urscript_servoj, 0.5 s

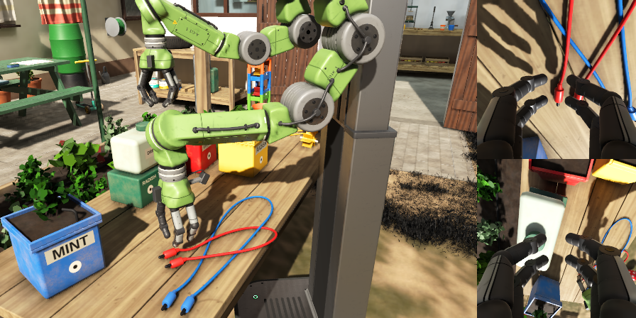R joints -17 -29 92 56 75 -165 -72, 437 -89 283, 0 0 -100, -96 27 0, 26, tips 18 -21 147, 18 21 146, -18 21 146, -18 -21 146. L joints 10 -36 57 69 144 111 76, 377 250 47, -1 0 -100, -53 85 0, 26, tips 18 21 147, 18 -21 147, -18 -21 147, -18 21 147. Torso joints 785. Base. Camera 292 992 542, -7 -92 -38, -100 8 -1
servoj([-0.2944, -0.5040, 1.6048, 0.9715, 1.3168, -2.8801, -1.2609]) # right
rq_move(202) # right
set_thumb([0.018, -0.021, 0.147]) # right
set_index([0.018, 0.021, 0.146]) # right
set_middle([-0.018, 0.021, 0.146]) # right
set_ring([-0.018, -0.021, 0.146]) # right
servoj([0.1741, -0.6247, 1.0015, 1.2050, 2.5136, 1.9377, 1.3267]) # left
rq_move(202) # left
set_thumb([0.018, 0.021, 0.147]) # left
set_index([0.018, -0.021, 0.147]) # left
set_middle([-0.018, -0.021, 0.147]) # left
set_ring([-0.018, 0.021, 0.147]) # left
set_torso([0.785])
set_base([0.000, 0.000, 0.0000])

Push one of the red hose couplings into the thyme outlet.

servoj([0.2077, -0.5627, 0.9355, 1.1487, 2.5612, 1.8469, 1.2668]) # left
rq_move(200) # left
set_thumb([0.018, 0.022, 0.146]) # left
